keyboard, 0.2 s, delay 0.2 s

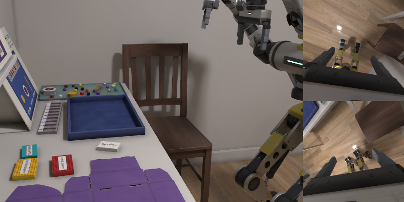R 254 169 1604, -15 96 -24, 7 26 96, 110. L 362 193 1210, 0 100 0, -44 0 90, 110. Base. Camera 456, 1 33 95, 100 -2 0

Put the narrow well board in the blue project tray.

R> a13 f22 w2 k4 e4 l1
